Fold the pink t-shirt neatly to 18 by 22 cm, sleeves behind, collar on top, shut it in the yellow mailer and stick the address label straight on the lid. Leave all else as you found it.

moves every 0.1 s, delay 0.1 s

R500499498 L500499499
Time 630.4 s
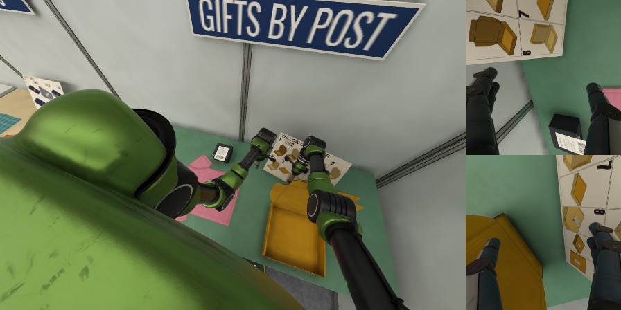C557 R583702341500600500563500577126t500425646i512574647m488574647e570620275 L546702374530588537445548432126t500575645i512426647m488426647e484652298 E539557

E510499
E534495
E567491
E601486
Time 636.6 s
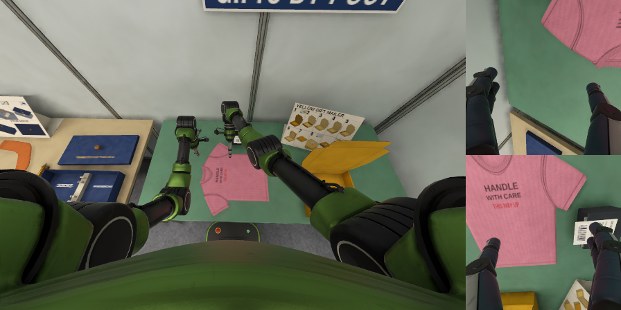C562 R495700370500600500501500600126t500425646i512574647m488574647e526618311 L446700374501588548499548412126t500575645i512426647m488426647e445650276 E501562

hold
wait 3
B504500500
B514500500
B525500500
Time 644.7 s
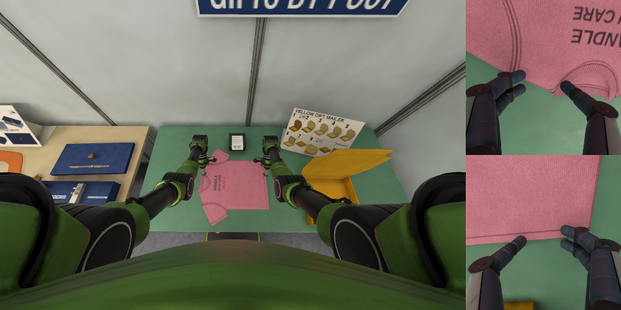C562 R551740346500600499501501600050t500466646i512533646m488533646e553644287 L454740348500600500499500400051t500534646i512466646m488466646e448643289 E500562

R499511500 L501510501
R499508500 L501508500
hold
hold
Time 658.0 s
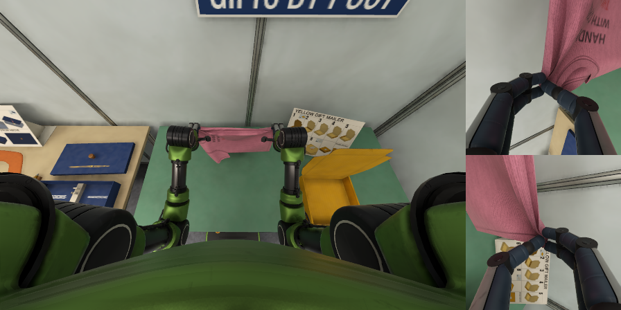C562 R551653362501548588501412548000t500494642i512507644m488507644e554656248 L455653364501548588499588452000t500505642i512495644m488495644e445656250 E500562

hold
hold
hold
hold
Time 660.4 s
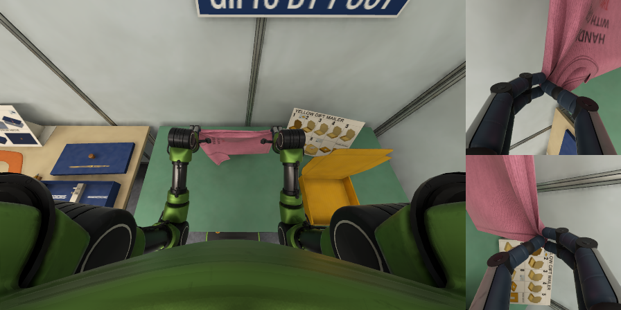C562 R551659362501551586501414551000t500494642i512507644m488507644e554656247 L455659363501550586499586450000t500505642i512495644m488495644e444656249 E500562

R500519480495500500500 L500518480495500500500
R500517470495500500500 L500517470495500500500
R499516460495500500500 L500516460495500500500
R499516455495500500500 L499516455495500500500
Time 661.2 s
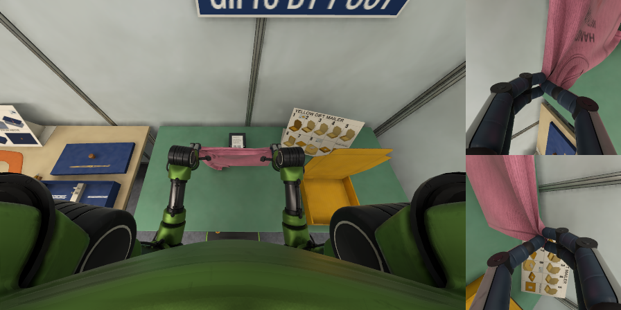C562 R551671342501560580501420560000t500494642i512507644m488507644e555655229 L455671344501559580499580441000t500505642i512495644m488495644e442655232 E500562

R500528464494500500500 L500527464494500500500
R500529464495500500500 L499529464495500500500
R500531464495500500500 L499531465495500500500
R500532465495500500500 L499532465495500500500
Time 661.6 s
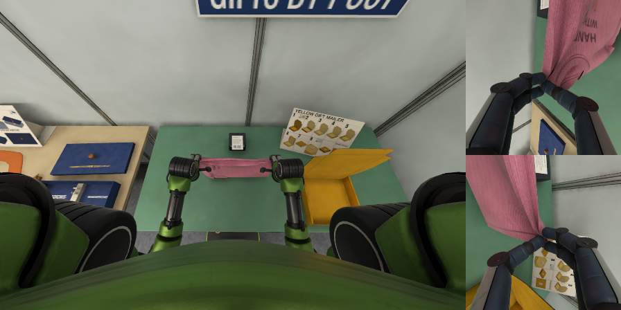C562 R550679331501564577501423564000t500494642i512507644m488507644e556653218 L455679333501564577499577436000t500505642i512495644m488495644e440653221 E500562

R500533466494500500500 L500533466494500500500
R499534467494500500500 L500534467494500500500
R499534467494500500500 L500534468494500500500
R499534468495500500500 L499535468494500500500
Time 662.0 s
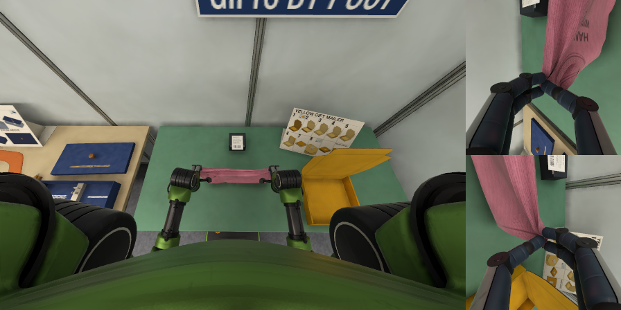C562 R550690321501569573501427569000t500493642i512507644m488507644e557650209 L455690323501569573499573431000t500505642i512495644m488495644e437650212 E500562

R500534468495500500500 L499534468495500500500
R500534468495500500500 L499534467495500500500
R500534467494500500500 L500533467495500500500
R500533467494500500500 L500533467494500500500
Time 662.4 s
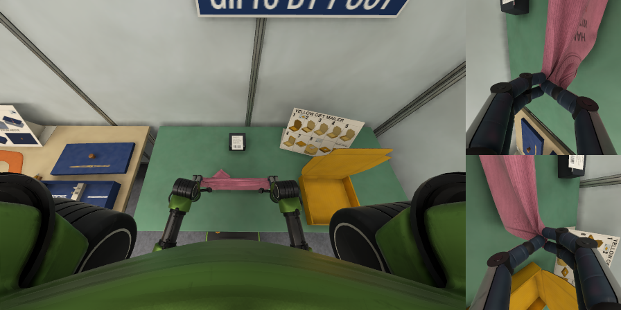C562 R550700311501573569501431573000t500493642i512507644m488507644e558646201 L454701313501573569499569427000t500505642i512495644m488495644e435647204 E500562

R500533468494500500500 L500533469494500500500
R500533469494500500500 L499533469494501500500
R500533470494500500500 L499533469494500500500
R500533469494500500500 L499533469494500500500
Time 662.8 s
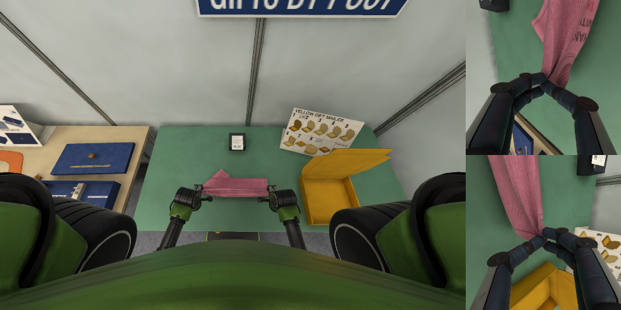C562 R550711301501577564501436577000t500493642i512507644m488507644e560643195 L454711303501577564499564423000t500505642i512495644m488495644e432644199 E500562

R500533470494500500500 L500533470494500500500
R500533469494500500500 L500534470494500500500
R499533470494500500500 L500533470494500500500
R499533470494500500500 L500533470494500500500
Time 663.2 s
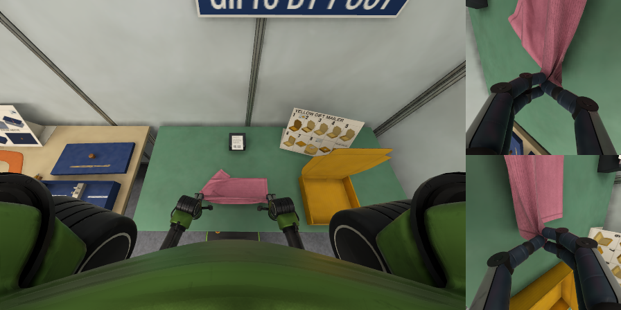C562 R550721292501581559501441581000t500493642i512507644m488507644e562641192 L454721294501580559499559420000t500505642i512495644m488495644e429642196 E500562

R500532470493500500500 L499532470494500500500
R500530470494500500500 L499530471494500500500
R500528472494500500500 L499528472494500500500
R500525474495500500500 L500525474494500500500
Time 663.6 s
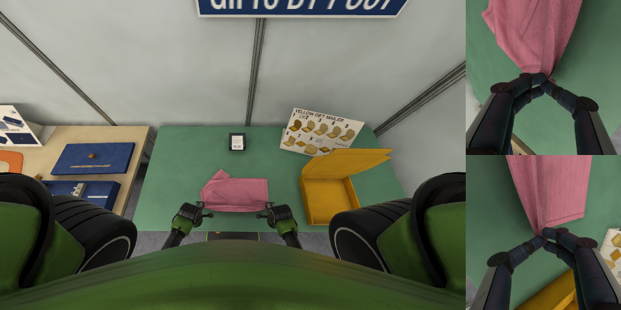C562 R550731283501584554501446584000t500493642i512507644m488507644e564640191 L454731284501584554499554416000t500505642i512495644m488495644e425641195 E500562

R500522477495500501500 L500522476495500500500
R500519479495500501500 L500518479495500500500
R500516483 L500516482
R500513485497500500500 L500513486497500500500
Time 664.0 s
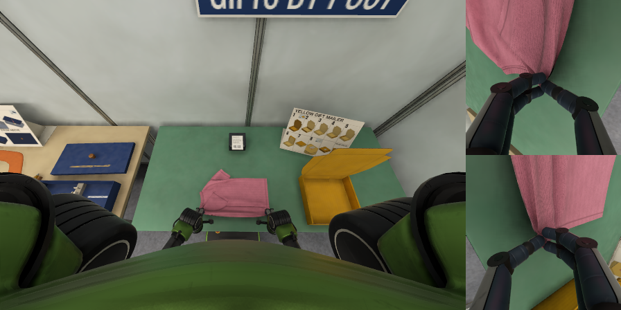C562 R550738275501587550501450587000t500494642i512507644m488507644e566639190 L454738277500587550499550413000t500505642i512495644m488495644e422640196 E500562

R500510488497500500500 L500510489497500500500
R500507491 L500507492
R500504495 L500505494
hold
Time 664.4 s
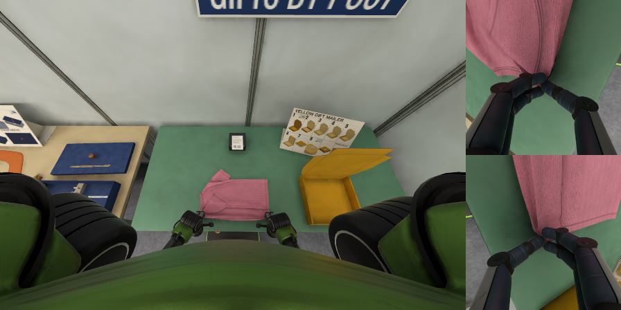C562 R550741272501588547501453588000t500494642i512507644m488507644e568639190 L454741273500588547499547412000t500505642i512495644m488495644e419640197 E500562

R500501499
hold
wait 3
R500501501 L500500502
hold
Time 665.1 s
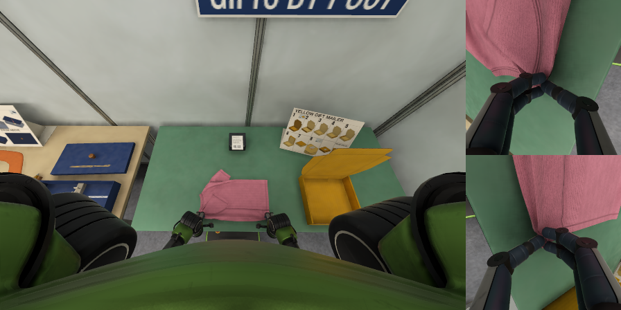C562 R550742271501588547502453588000t500494642i512507644m488507644e568638190 L454742273500588547499547412000t500505642i512495644m488495644e419640197 E500562

hold
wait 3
L500501500
R500501499t500515493i500488495m500488495 L500501499t500488494i500510496m500510496
Rt500513494i500490496m500490496 L500501498t500491496i500507497m500507497
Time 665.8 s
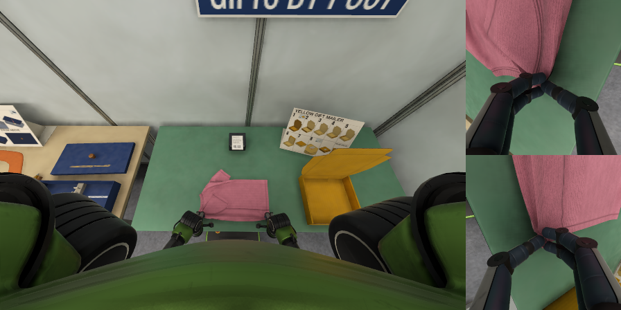C562 R550742271501588547502453588000t500493642i512507644m488507644e568639190 L454742273500588547499547412000t500505642i512495644m488495644e419640197 E500562

R500502498t500511495i500491496m500491497 L500501497t500493497i500506498m500506498
R500502497t500504499i500496499m500496499 L500502497t500498500i500501500m500501500
R500502496t500495502i500504501m500504501 L500502497t500507502i500494501m500494501
R500501496t500492503i500507502m500507502 L500501497t500509503i500492502m500492502
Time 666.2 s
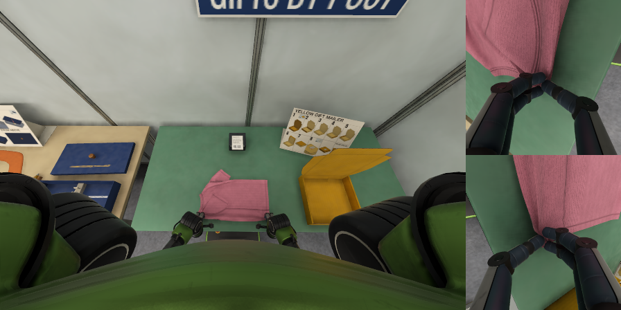C562 R549743270501588547502453588000t500493643i512507645m488507645e569639190 L454743272500588547499547412000t500506643i512494645m488494645e419640197 E500562

Rt500488502i500510501m500510501 L500500497t500512503i500489502m500490502
R500500498t500492501i500507501m500507501 L500500497t500507502i500493501m500493501
R500499498t500494500i500506500m500506500 Lt500506500i500494500m500494500
R500499498 L501499498
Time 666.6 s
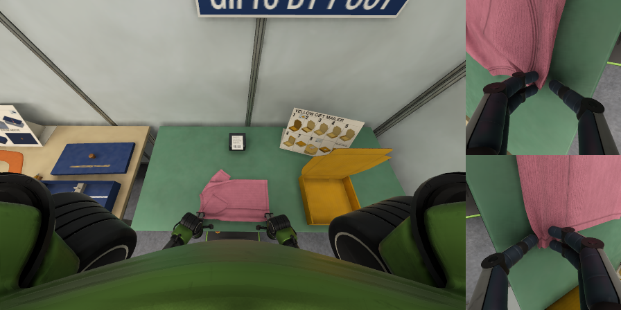C562 R549743269501588547501453588017t500482645i512516647m488516647e570638190 L454743271500588547499547412016t500517646i512484647m488484647e417640197 E500562

R500498498t500496500i500505500m500505500 Lt500505500i500495500m500495500
L501498498
R500498499t500495500i500505500m500505500 L500497499t500505500i500494500m500495500
R500497499 L500497499i500496500m500496500
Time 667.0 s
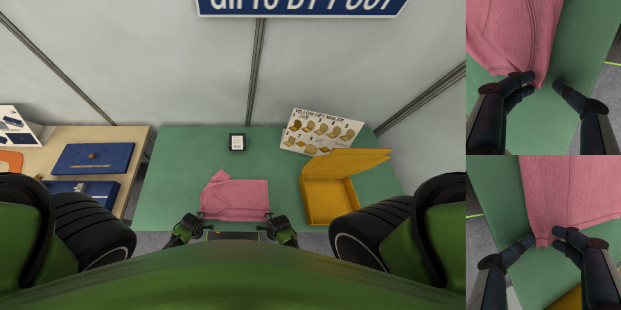C562 R549742269501588547502453588026t500478645i512521647m488521647e571638189 L454742270500588547499547412026t500522646i512479647m488479647e416639198 E500562

R500496498t500495500i500505500m500505500 L500496499t500505500i500495500m500495500
R500496498 L500496498m500496500
R500495499t500496500i500504500m500504500 L500495498t500504500i500496500m500496500
R500495499499500500500 L500495499499501500500
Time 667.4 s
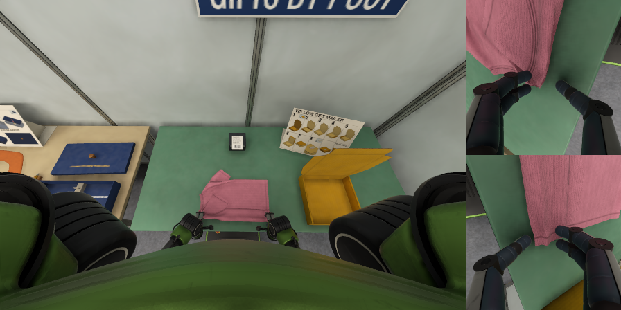C562 R549741268501588547501453588036t500473645i512526647m488526647e572637189 L454741270500588547499547412036t500527646i512474647m488474647e415639197 E500562

R500492499498500500500t500498500i500502500m500502500 L500492499498500500500t500502500i500498500m500498500
R500488499497500500500 L500488500498500500500
R501484500497500500500t500499500i500502500m500502500 L500484500497500500500t500501500i500498500m500498500
R500480500497500500500t500499500 L500480500497500500500t500501500
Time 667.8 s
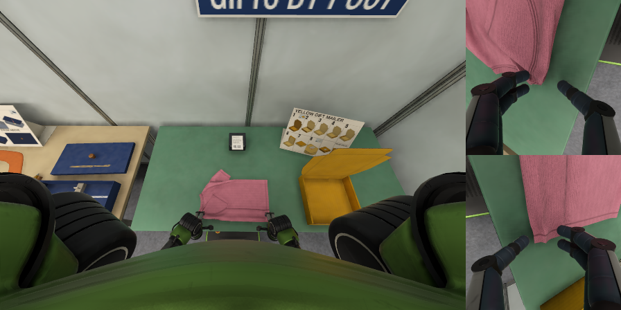C562 R549739268501589545502455589041t500470645i512528647m488528647e571636188 L454739269501589545499545411041t500530646i512472647m488472647e415638196 E500562

R500478500497500500500t500498500 L500478500497500500500t500502500
R500477500497500500500t500499500i500501500 L500477500497500500500
R500478501497500500500 L500478500497500500500t500501500
R500479501 L500479501
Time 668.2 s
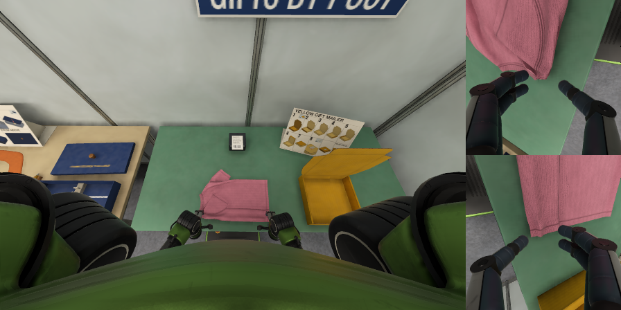C562 R549732268500591542502458591044t500469645i512530647m488530647e570635186 L454732269501590543499543410044t500531646i512470647m488470647e416637194 E500562

R500481503 L500481503498500500500
R500482506 L501482506
R500483510 L501483510
R500484514 L502483515
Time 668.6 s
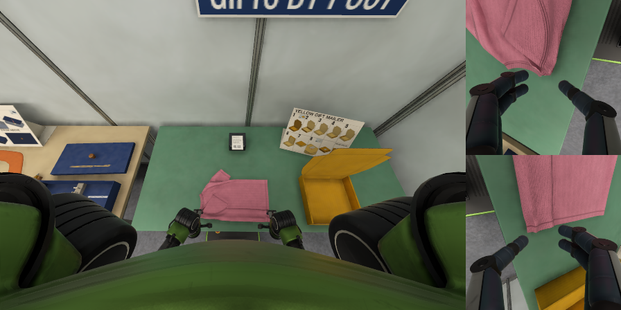C562 R549726268500591541501459591044t500469645i512530647m488530647e569634185 L454726270501591541499541409044t500531646i512470647m488470647e418636192 E500562

R500484519 L503484519
R500484522 L503484522
R499484526 L504485525
R499484529 L504484529
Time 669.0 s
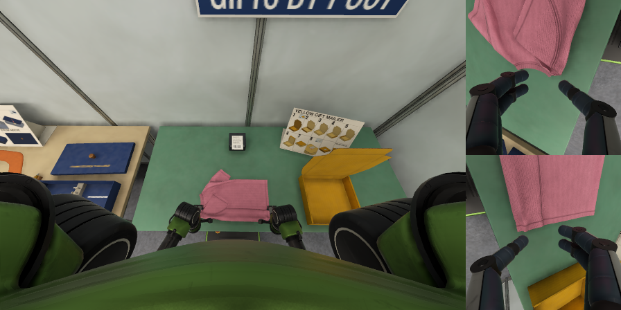C562 R549721274500591541501459591044t500469645i512530647m488530647e566636186 L455721276501591541499541409044t500531646i512470647m488470647e422638193 E500562

R499485532 L505485532
R499485535 L505485535
R499486538 L506486538
R499486540 L506486540
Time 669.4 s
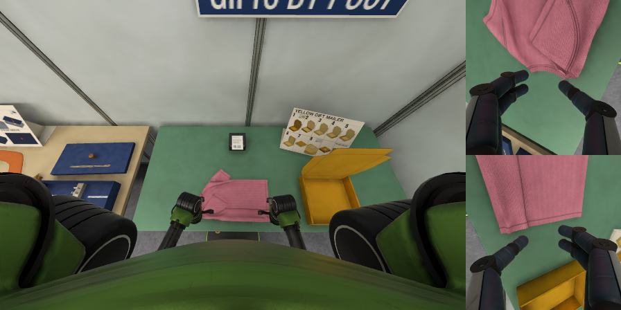C562 R549716283500591541502459591044t500469645i512530647m488530647e562641192 L456716285501591541499541409044t500531646i512470647m488470647e427643198 E500562

R499488539 L506487539
R500489537 L505489536
R500491530 L504491530
R499493523 L503493523
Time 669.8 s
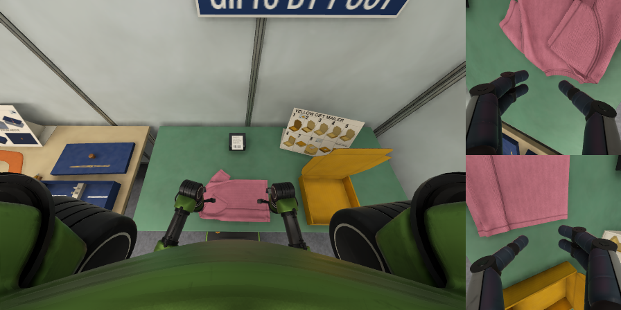C562 R549712295500591541502459591044t500469645i512530647m488530647e559647202 L458712297501591540499540409044t500531646i512470647m488470647e432648207 E500562

R499496514 L502495515
hold
R500499502
hold
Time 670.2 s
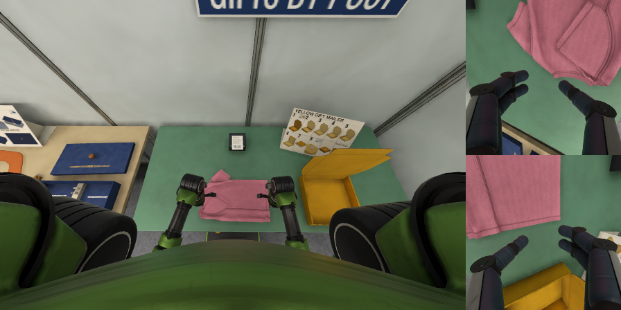C562 R549711300500591541501459591044t500469645i512530647m488530647e558649207 L459711301501591540499540409044t500531646i512470647m488470647e435650212 E500562

hold
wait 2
R500501502499500500500 L501502502
R501503504i500499500 L503504506499500500500t500499500
R501507509498500500500 L507507513498500500500
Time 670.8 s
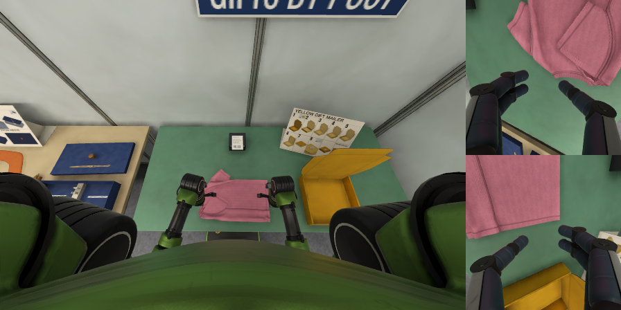C562 R549711300500591541501459591044t500469645i512530647m488530647e558649208 L459711302501591541499541409044t500531646i512470647m488470647e435651212 E500562

R502511513498500500500t500501500m500499500 L512510520497500500500i500501500m500501500
R503515519497500500500t500504499i500497499m500497499 L516515529496500500500t500496499i500504499m500504499
R504519524496500500500t500503500i500497500m500497500 L520519536495500500500t500497500i500503500m500503500
R504522526495500500500t500506499i500495499m500496499 L522522540494500500500t500495499i500504499m500504499
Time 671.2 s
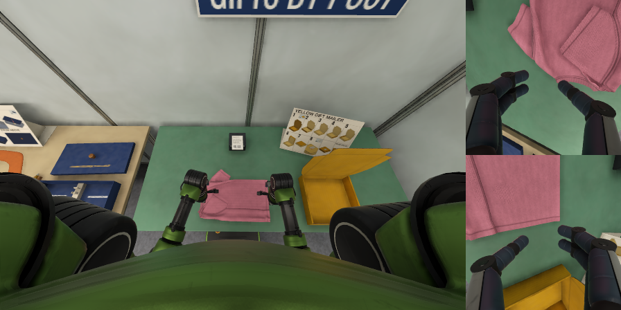C562 R549714303500592539501461592042t500470645i512529647m488529646e557651213 L462714307501592538499538408042t500530645i512471647m488471647e436653220 E500562

R504524527494500500500t500502500i500498500m500498500 L523523542493500500500t500498500i500502500m500502500
R504524526494500500500t500504500i500497500m500497500 L522524541493500500500t500496499i500503499m500504499
R503524525494500500500t500508498i500493499m500493499 L521524539493500500500t500499500i500502500m500502500
R503524523495500500500t500501500i500499500m500500501 L519523536493500500500t500496499i500503499m500503499
